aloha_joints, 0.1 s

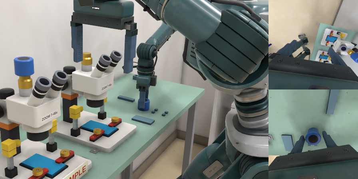R joints 83 68 -114 131 -113 70 72, 304 -259 13, -1 0 -100, -7 -100 0, 62. L joints 151 76 -118 113 -64 112 -71, 329 366 351, 1 -1 -100, 94 -35 1, 110. Torso joints 361. Base. Camera 175 1018 541, 12 -93 -35, -99 -15 4
[2.629, 1.321, -2.062, 1.974, -1.123, 1.961, -1.247, 1.00, 1.446, 1.184, -1.982, 2.283, -1.966, 1.218, 1.249, 0.56, 0.361, 0.000, 0.000, 0.000]

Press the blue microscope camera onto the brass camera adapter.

[2.629, 1.322, -2.062, 1.974, -1.123, 1.961, -1.247, 1.00, 1.418, 1.171, -1.991, 2.264, -1.995, 1.196, 1.258, 0.56, 0.361, 0.000, 0.000, 0.000]
